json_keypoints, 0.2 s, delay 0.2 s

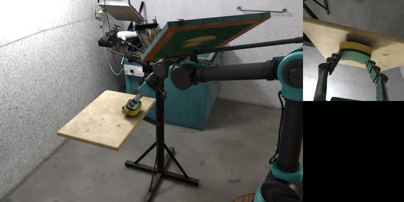R 876 -188 50, 64 -1 -77, 1 100 0, 77. Camera 383 749 667, 34 -80 -50, -93 -38 -2
{"arm": {"points": [799.2, -187.4, 141.4, 875.9, -236.6, 49.6, 876.8, -139.9, 49.5]}}

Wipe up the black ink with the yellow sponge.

{"arm": {"points": [795.4, -200.7, 129.4, 881.1, -231.5, 37.8, 860.9, -137.7, 37.7]}}
